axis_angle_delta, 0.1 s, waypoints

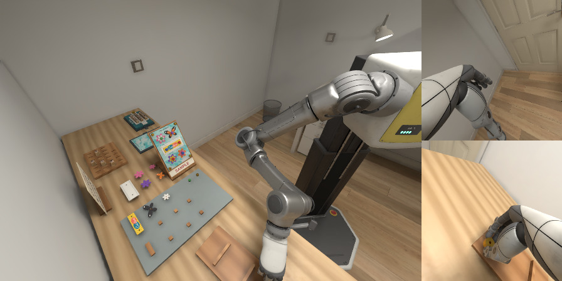R 413 -516 48, 0 0 -100, 91 -42 0, 17, tips 16 34 134, 26 67 135, 6 68 135, -11 43 66. L 593 356 474, 0 0 -100, -100 0 0, 104, tips 9 10 133, 25 -112 135, 7 -113 135, -11 -113 131. Base. Camera 577 -679 712, -78 -1 -63, 2 100 -4

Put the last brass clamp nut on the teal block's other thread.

right position: -0.4 -0.3 6.4; rotation: -0.01 0.01 1.00 6.6; gripper: 0.3; thumb: 0.1 1.1 -0.3; index: -0.1 -0.6 -0.2; middle: 0.0 -0.4 -0.2; ring: 0.0 0.1 -0.4
left position: 0.0 0.1 0.0; rotation: -0.22 -0.97 0.01 0.1
base: 0.0 0.1 0.0
